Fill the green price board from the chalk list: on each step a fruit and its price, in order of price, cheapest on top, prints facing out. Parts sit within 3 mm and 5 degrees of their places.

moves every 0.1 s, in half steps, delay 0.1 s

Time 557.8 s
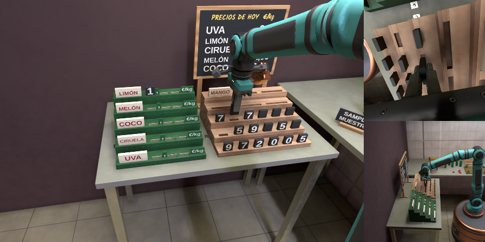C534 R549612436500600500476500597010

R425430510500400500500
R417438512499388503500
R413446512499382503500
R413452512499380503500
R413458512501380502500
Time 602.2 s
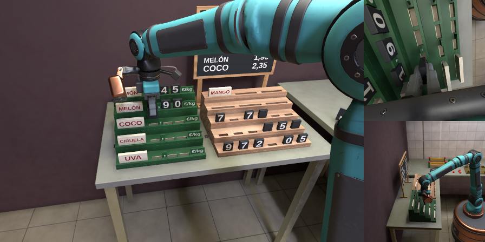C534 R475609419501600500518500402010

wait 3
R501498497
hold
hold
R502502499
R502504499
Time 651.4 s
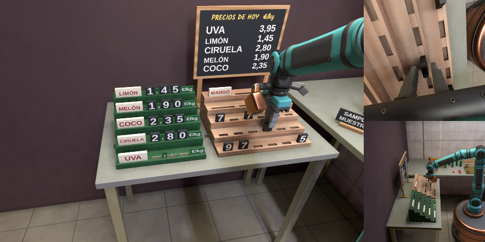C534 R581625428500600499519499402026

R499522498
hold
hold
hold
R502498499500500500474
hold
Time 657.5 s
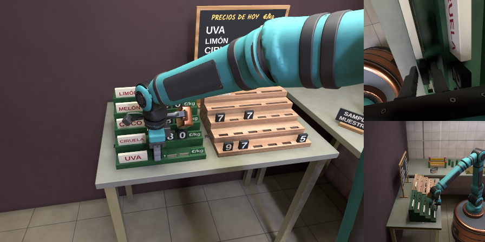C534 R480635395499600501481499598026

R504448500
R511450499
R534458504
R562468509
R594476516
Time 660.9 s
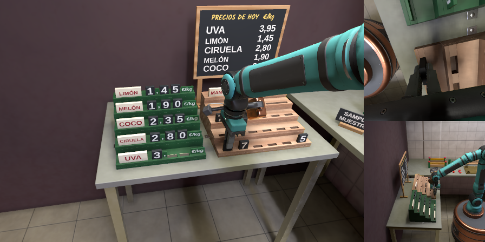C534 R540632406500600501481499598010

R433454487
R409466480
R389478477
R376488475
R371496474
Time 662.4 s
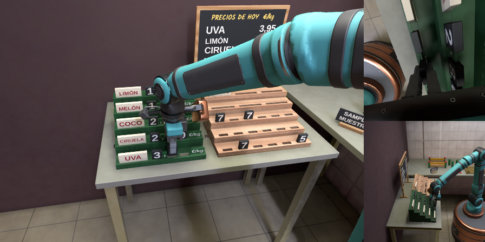C534 R492631397500600500481500598010

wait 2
R501502497
R501506497
R501508497
R501508497
R501508497
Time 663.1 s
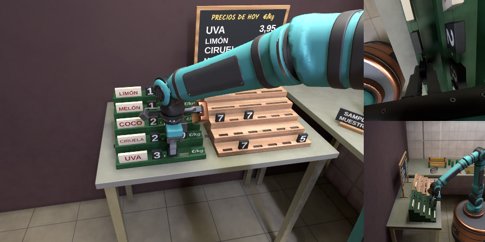C534 R492633397500600500481500598010

R501508497
R502508499
R502508499
hold
hold
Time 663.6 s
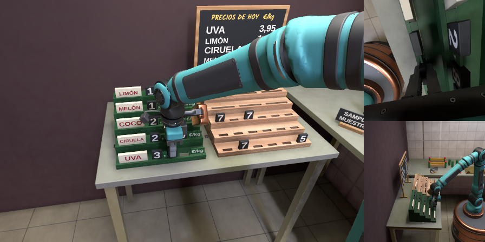C534 R492635397499600500481500598010

hold
R501498497500500500516
hold
hold
hold
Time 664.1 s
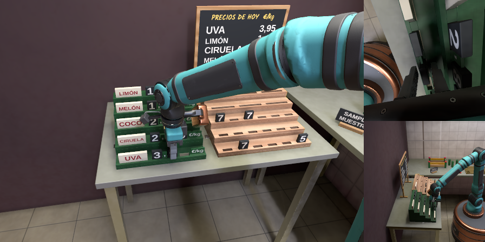C534 R492635397499600500481500598026

hold
hold
hold
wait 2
R500478500
R502460499
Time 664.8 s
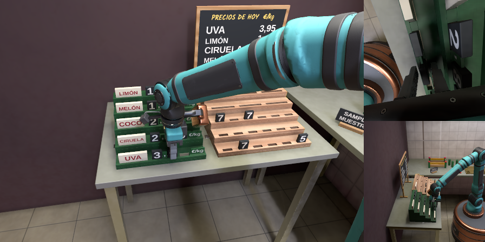C534 R492635397500600500481500598026

R503448498
R511452499
R532458505
R560464510
R591470516
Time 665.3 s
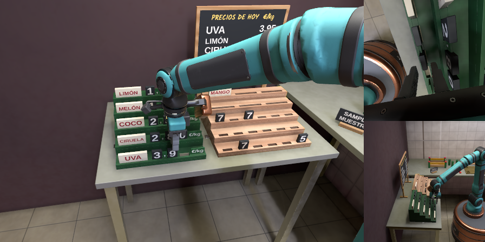C534 R496626398500600500481500598026

R611476518
R625484522
R632490523
R634494523
R634496523
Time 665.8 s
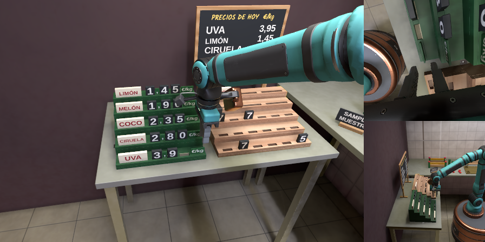C534 R522622403499600500481500598026

R634498523
R634498523
R634498523
R634500523
R634502523
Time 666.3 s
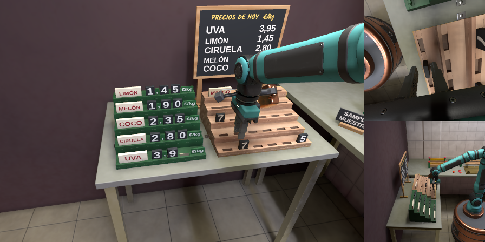C534 R552621408499600500481500598026

R635504525
R635504525
R635506525
R634508523
R634510523
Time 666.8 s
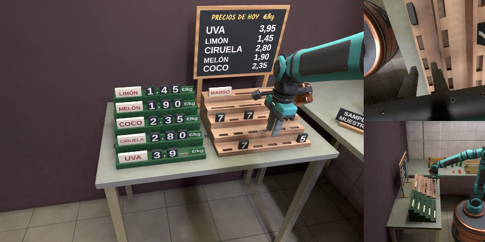C534 R582623414499600500481500598026

R630512524
R622516521
R597520517
R569524512
R538530506
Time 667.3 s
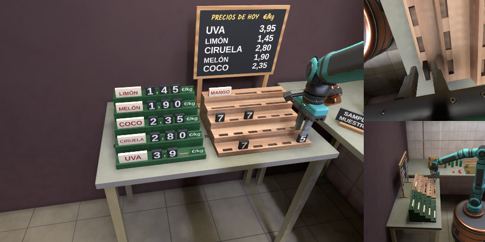C534 R608626419499600500481500598026

R517534502
R503536498
R499534498
R499522498
hold
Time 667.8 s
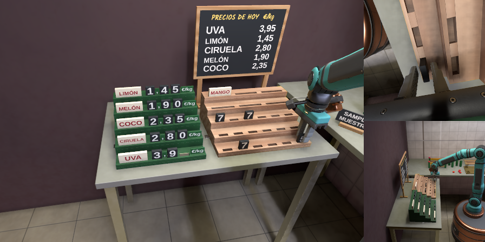C534 R611634420499600500481500598026

hold
hold
R499498498500500500474
hold
hold
hold
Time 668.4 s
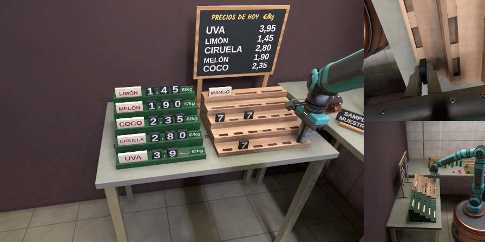C534 R611635420500600500481500598010

hold
hold
R500482500
R496464497
R479446496
R455438489
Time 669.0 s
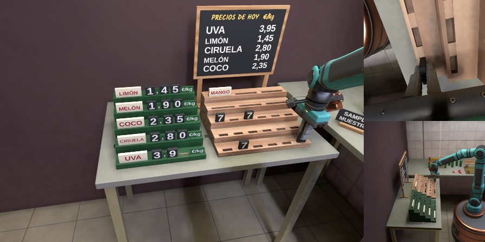C534 R611631420500600500481500598010

R421442485
R394450479
R376466475
R369476475
R366486474
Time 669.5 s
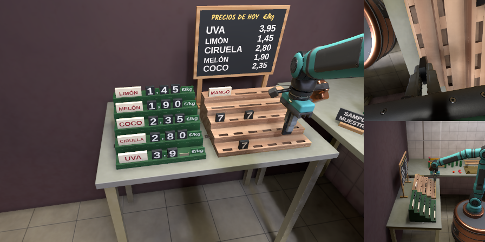C534 R593621416500600500481500598010

R365490472
R367492471
R367494471
R366494474
R366496474
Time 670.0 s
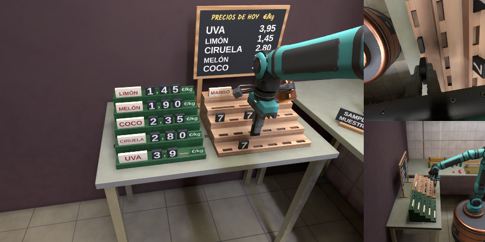C534 R560619410500600500481500598010

R366496474
R365498472
R365500472
R366504474
R369508475
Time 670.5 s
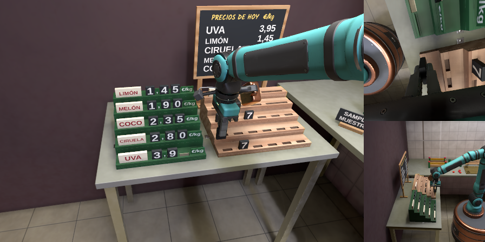C534 R530618404500600500481500598010

R372512475
R389520477
R411530481
R445540487
R474544494
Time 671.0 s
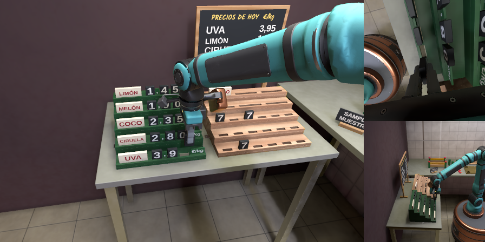C534 R505623399500600500481500598010

R492542498
R499532498
R501520497
hold
hold
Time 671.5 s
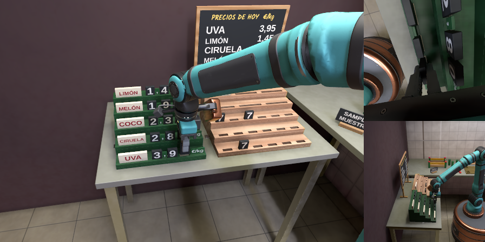C534 R503631399499600500481500598010

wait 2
R502500499
R502506499
R501508497
R501508497
R501508497
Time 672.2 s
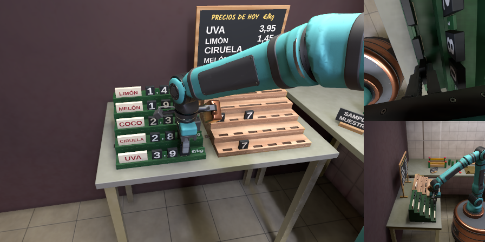C534 R503632399499600500481500598010

R502508499
R502510499
R502508499
hold
hold
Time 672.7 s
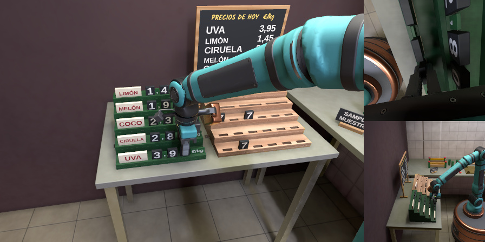C534 R503635399499600500481500598010

R501498497
hold
hold
R501498497500500500516
hold
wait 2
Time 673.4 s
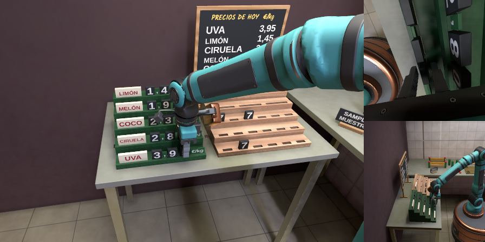C534 R503635399500600500481500598026

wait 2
R500476500
R499456498
R499434494
R496426484
R481420462
R468422438
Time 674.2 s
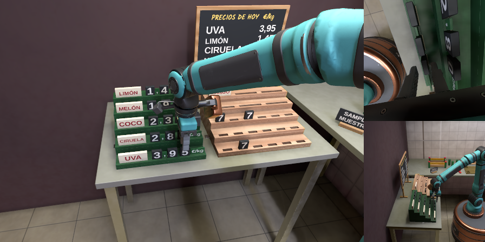C534 R502625398499600500481500598026

R453432412
R447444397
R444456392500500500500
R447464397
R459474418
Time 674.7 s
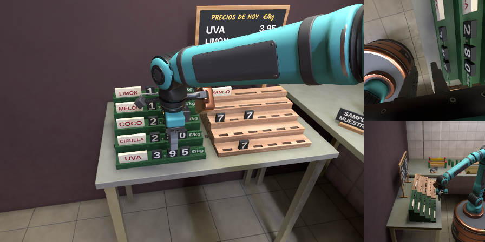C534 R492611380500600501481499598026

R472482445
R486490471
R495496487
hold
R501498497
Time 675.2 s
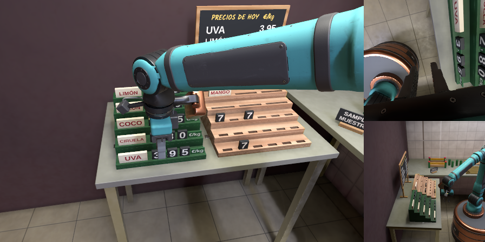C534 R486608368500600501481499598026

hold
hold
hold
hold
hold
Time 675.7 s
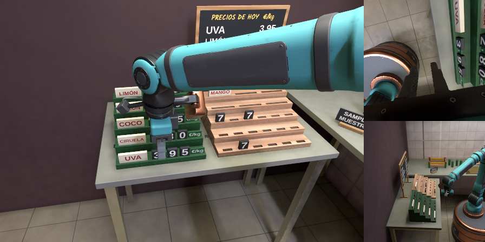C534 R486608368500600500481500598026

hold
hold
hold
hold
hold
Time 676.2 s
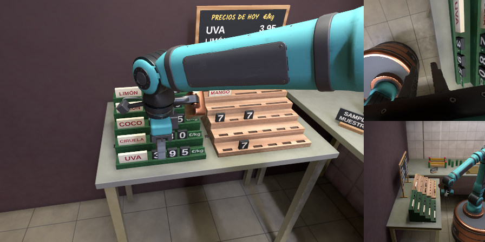C534 R486608368500600500481500598026

done
